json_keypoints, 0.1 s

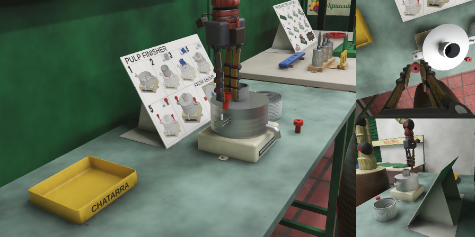R 481 -103 204, 0 -1 -100, -52 -86 1, 27. Base. Camera 311 825 510, 29 -88 -37, -96 -29 -5
{"arm": {"points": [480.6, -101.5, 324.3, 493.0, -82.7, 204.2, 468.9, -122.6, 204.5]}, "base": [0.0, 0.0, 0.000]}

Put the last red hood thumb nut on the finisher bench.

{"arm": {"points": [449.6, -69.6, 320.3, 464.4, -58.9, 200.2, 434.7, -82.9, 200.5]}, "base": [0.1, 0.1, 0.000]}
